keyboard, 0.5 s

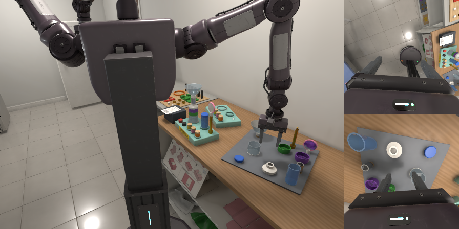R 412 543 778, 0 100 0, -88 0 47, 58. L -451 156 1166, 0 100 0, 99 0 12, 110. Base. Camera 662, -2 44 90, 100 5 0

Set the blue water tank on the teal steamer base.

R> d38 f5 s101
